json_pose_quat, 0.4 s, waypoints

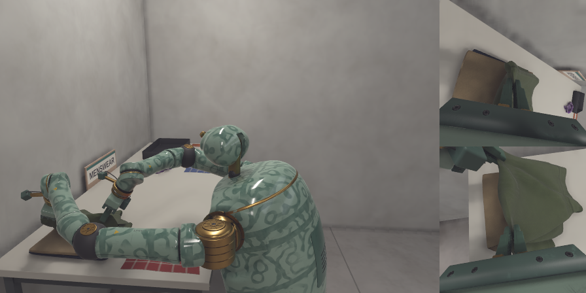R 635 84 903, 57 8 -82, 30 -95 12, 7. L 811 140 907, 55 -36 -75, 23 -80 55, 5. Base. Camera -126 920 1436, 35 -90 -25, -93 -36 0
{"right": {"position": [0.635, 0.084, 0.903], "rotation": [0.010, 0.940, 0.162, 0.299], "gripper": 0.007}, "left": {"position": [0.811, 0.140, 0.907], "rotation": [0.248, 0.916, 0.195, 0.250], "gripper": 0.005}, "base": [0.000, 0.000, 0.000]}

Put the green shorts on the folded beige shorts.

{"right": {"position": [0.626, 0.116, 0.875], "rotation": [0.088, 0.933, 0.180, 0.299]}, "left": {"position": [0.803, 0.170, 0.878], "rotation": [0.281, 0.913, 0.191, 0.225], "gripper": 0.000}}
